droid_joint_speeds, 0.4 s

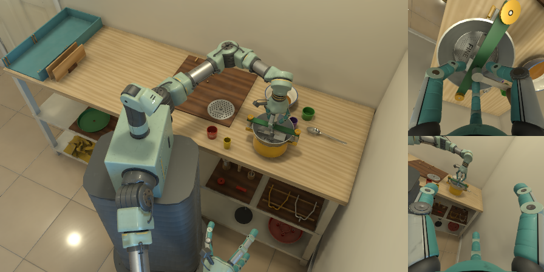R joints 23 61 30 108 -76 98 -148, 380 -344 397, 37 92 -10, 93 -37 -4, 142, tips 0 -82 147, 71 41 147, -71 41 147. L joints 101 51 -92 96 -122 117 135, 511 309 170, 0 1 -100, -64 77 1, 43, tips 0 30 146, 26 -15 147, -26 -15 147. Torso joints 351. Base. Camera 358 -790 1421, -9 62 -78, 99 12 -2

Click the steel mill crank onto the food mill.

[0.00, 0.00, 0.00, 0.00, 0.00, 0.00, 0.00, 0.00, 0.000, 0.000, 0.000, 0.000, 0.000, 0.000, 0.000, 0.000, 0.000, 0.30, 0.01, 0.02, 0.03, -0.03, 0.18, -0.07, 0.70, 0.000, 0.000, 0.000, 0.000, 0.000, 0.000, 0.000, 0.000, 0.000, 0.000, 0.000, 0.000, 0.000]
